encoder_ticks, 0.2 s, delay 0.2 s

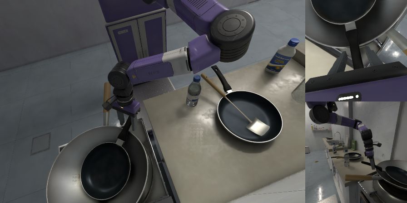R joints -16 87 113 128 124 69 107, 639 -282 913, 20 -19 -96, -72 -69 -2, 55. Torso joints 488. Camera 972 -221 1525, -55 11 -83, 33 94 -9
1860,3034,3339,3499,3454,2838,3265,55,488

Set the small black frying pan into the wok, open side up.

1841,3103,3250,3552,3350,2871,3270,55,488
